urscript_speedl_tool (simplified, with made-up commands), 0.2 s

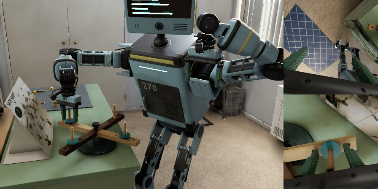R -339 538 1242, -1 100 -1, -89 0 45, 60. L 227 275 1001, -1 100 0, -78 -1 63, 110. Base. Camera 643, 0 31 95, 100 -1 0

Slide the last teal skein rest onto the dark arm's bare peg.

right: speedl(in_tool([0.001, 0.000, -0.062, 0.00, 0.00, 0.00]), a=5)
right: rq_move(115)
left: speedl(in_tool([0.000, 0.000, 0.000, 0.00, 0.00, 0.00]), a=5)
left: rq_move(0)
set_base([0.000, 0.000, 0.00])
